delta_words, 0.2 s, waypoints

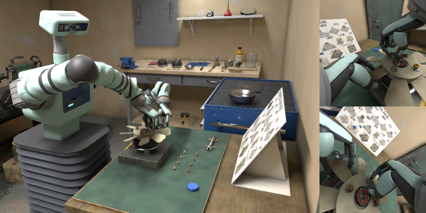R -45 442 1002, 0 100 0, 85 0 -53, 0, tips 15 30 91, 16 49 92, 6 38 53. L -22 463 1074, -46 76 -45, -70 0 71, 20, tips 13 -16 105, 12 -62 106, 5 -36 62. Base. Camera 583, -1 32 95, 100 4 0

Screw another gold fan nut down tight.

R right 1 up 1 ccw 17 close 1t500499500i500501500m500500500 L right 0 close 3t500499500i500502500m500500499 B500500500
